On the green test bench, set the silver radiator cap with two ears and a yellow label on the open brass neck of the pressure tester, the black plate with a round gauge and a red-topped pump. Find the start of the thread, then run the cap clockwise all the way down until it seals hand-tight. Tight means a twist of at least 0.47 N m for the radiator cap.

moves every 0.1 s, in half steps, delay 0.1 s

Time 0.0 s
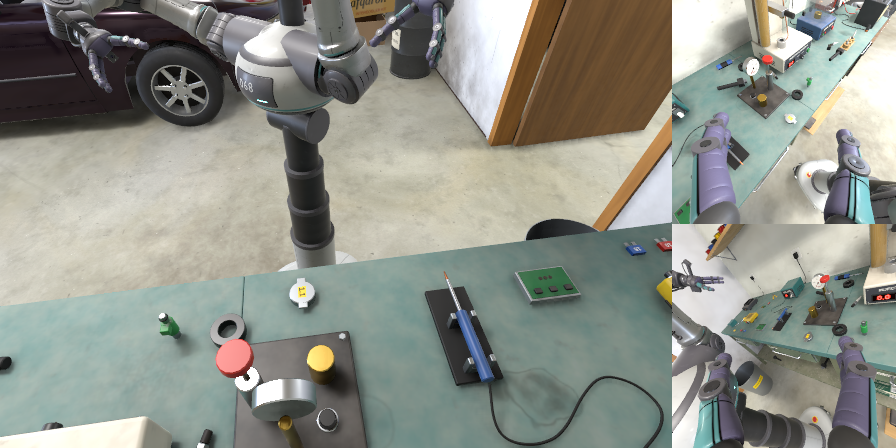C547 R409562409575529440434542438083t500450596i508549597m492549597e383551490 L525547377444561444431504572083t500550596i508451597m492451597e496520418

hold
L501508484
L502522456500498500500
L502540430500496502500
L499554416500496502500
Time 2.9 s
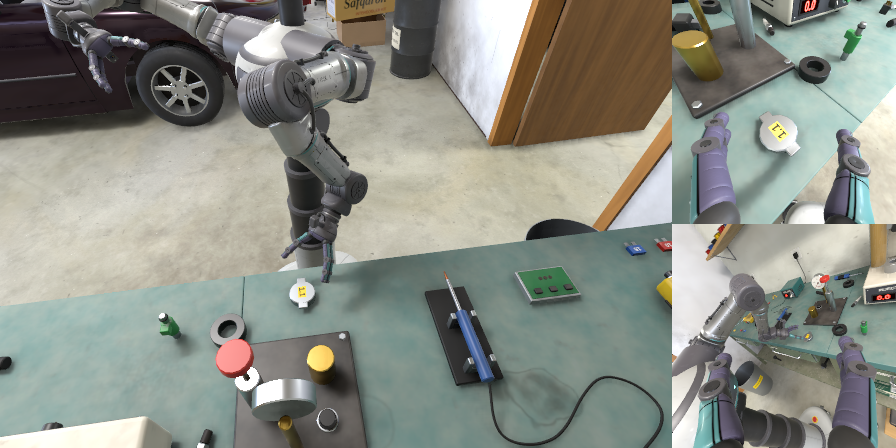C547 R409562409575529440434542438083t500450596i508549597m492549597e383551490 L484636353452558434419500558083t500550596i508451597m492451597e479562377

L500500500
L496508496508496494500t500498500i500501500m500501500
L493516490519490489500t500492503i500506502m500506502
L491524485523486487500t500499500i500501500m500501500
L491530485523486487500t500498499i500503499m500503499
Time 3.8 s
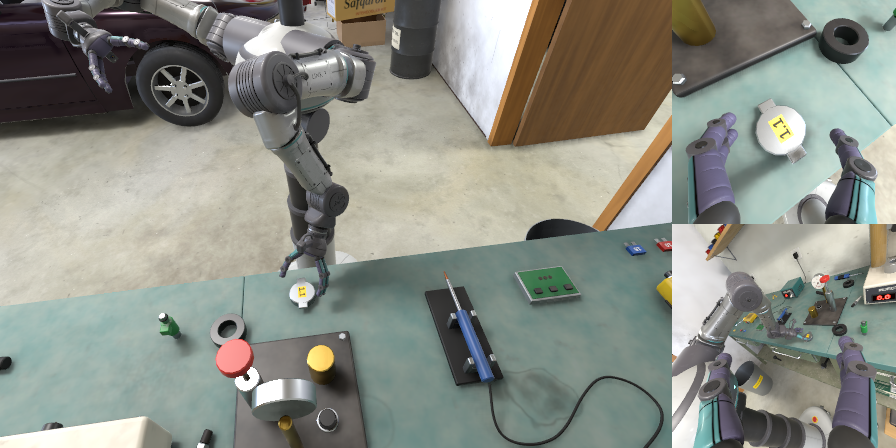C547 R408562409575529440434542438083t500450596i508549597m492549597e383551490 L482645349470578445412499547076t500544596i508457597m492457597e475560380

L498522496513492491500t500501500i500501500m500501500
L500516498t500501500i500501500m500501500
L500508500502500500500t500492501i500507501m500507501
Lt500500499i500499499m500499499
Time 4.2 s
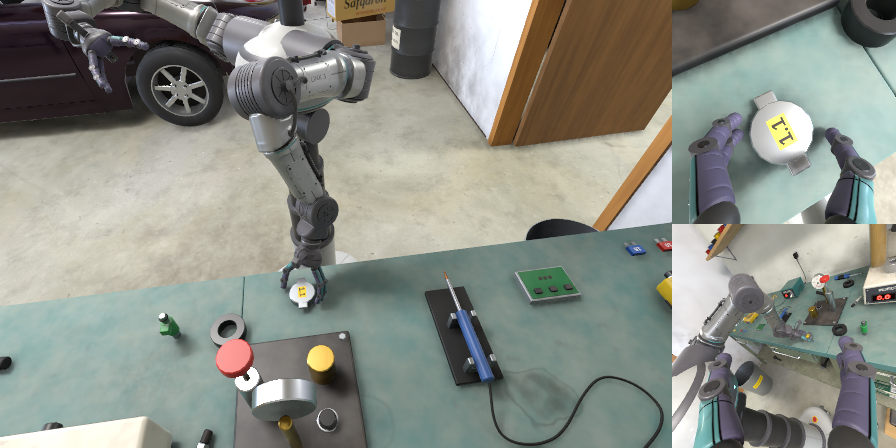C547 R408562409575529440434542438083t500450596i508549597m492549597e383551490 L481651349478585452409500542070t500541597i508461597m492461597e475562380

hold
Li500496499
Lt500500499i500501500m500502500
Lt500495500i500505500m500505500
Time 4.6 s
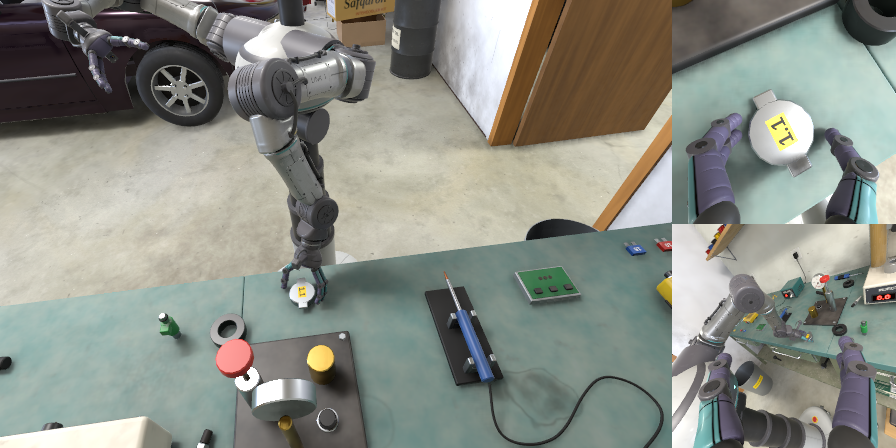C547 R408562409575529440434542438083t500450596i508549597m492549597e383551490 L481651349478585452409500542069t500540596i508461597m492460596e475562380

Lt500494500m500506500
Li500505500m500506500
Li500505500m500507501
Li500505500m500507501
Lt500498500i500505500
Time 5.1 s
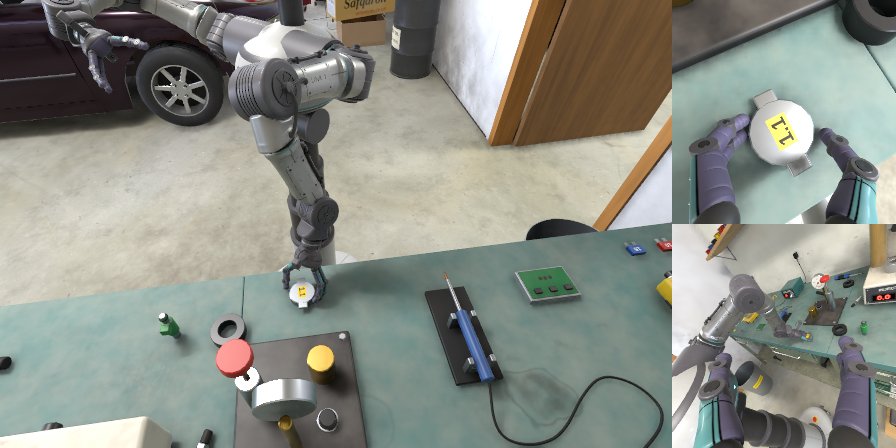C547 R408562409575529440434542438083t500450596i508549597m492549597e383551490 L481651349478585452409500542058t500535596i508467597m492465596e475562380

Lt500497500i500505500m500506500
Lt500497500i500505500
Lt500497500i500505500m500505500
Lt500499500i500501500m500506500
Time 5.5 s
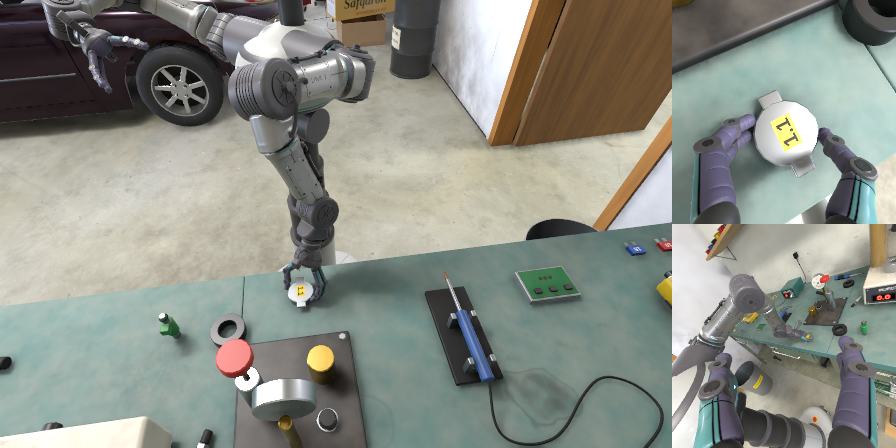C547 R408562409575529440434542438083t500450596i508549597m492549597e383551490 L481651349478585452409500542052t500533596i508472597m492468596e475562380

Lt500501500
Lm500506500
Lm500506500
hold
Lm500505500
Lm500505500
hold
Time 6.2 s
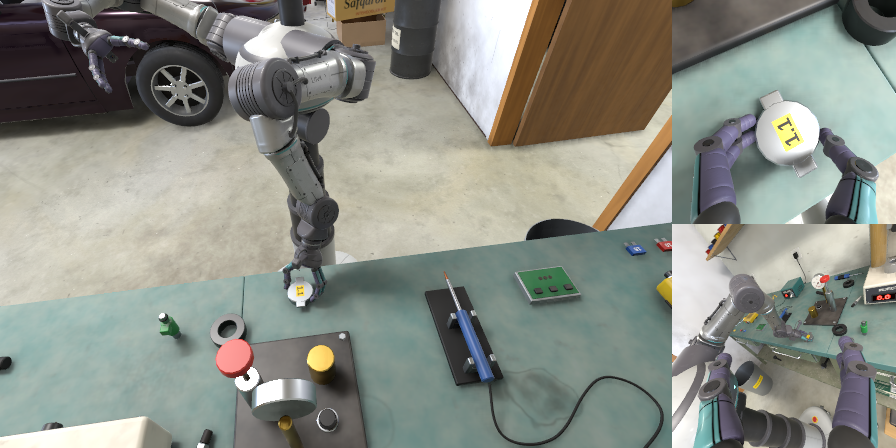C547 R409562409575529440434542438083t500450596i508549597m492549597e383551490 L481651349478585452409500542050t500534596i508472597m492473596e475562380

hold
Lt500494500i500503500m500503500
Lt500489500i500506500m500506500
Lt500485499i500510499m500510499
L500500500500498500500t500487499m500511499
L500492500500492500500i500511499m500512499
L500482498500484500500
L502472494500476500500t500487499e483478521
